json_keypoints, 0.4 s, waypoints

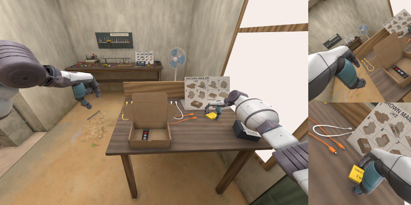R 960 -481 840, 0 1 -100, 92 40 0, 75, tips 21 10 153, 30 106 154, 6 105 154. L 657 274 1165, 25 -4 -97, -95 16 -25, 31, tips 21 -23 153, 21 -93 155, 9 -54 93. Base. Head 0 31. Camera 227 0 1412, 85 0 -52, 0 -100 0
{"right": {"points": [959.9, -481.3, 960.2, 916.0, -499.6, 840.2, 1003.2, -461.5, 840.3], "thumb": [21.1, 10.0, 153.2], "index": [29.8, 105.7, 154.3], "middle": [5.8, 105.3, 154.4]}, "left": {"points": [627.7, 278.9, 1281.0, 633.2, 277.9, 1158.5, 681.6, 269.5, 1171.2], "thumb": [21.0, -22.6, 153.5], "index": [21.5, -93.4, 154.6], "middle": [8.8, -54.1, 92.7]}, "base": [0.0, 0.0, 0.000], "head": [0.000, 0.550]}

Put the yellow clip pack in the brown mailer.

{"right": {"points": [959.7, -481.5, 959.4, 917.6, -499.3, 839.3, 1001.8, -462.5, 839.5], "thumb": [21.1, 13.0, 153.2], "index": [29.8, 102.7, 154.3], "middle": [5.8, 103.6, 154.4]}, "left": {"points": [627.6, 279.1, 1281.0, 633.3, 278.0, 1158.5, 681.4, 269.8, 1171.2], "thumb": [21.0, -22.8, 153.5], "index": [21.2, -93.0, 154.6], "middle": [8.8, -54.1, 92.8]}, "base": [0.1, -0.1, 0.000]}
